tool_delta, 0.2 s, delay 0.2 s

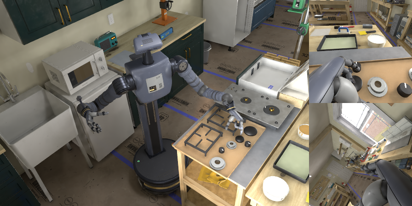R -412 1010 1113, 96 -7 -26, -26 1 -97, 96, tips 15 -12 123, 21 106 124, 4 106 125, -13 107 122, -28 104 102. L 385 1327 1248, -32 80 -51, -85 0 53, 58, tips 15 3 125, 15 -96 125, 6 -44 75, -10 -40 66, -22 -39 59. Base. Camera 2269, -7 63 77, 99 11 0

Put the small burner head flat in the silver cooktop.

R500500500 L504498515500500500501t500500500i500500500m500500500r500500500l500500500 B500500500
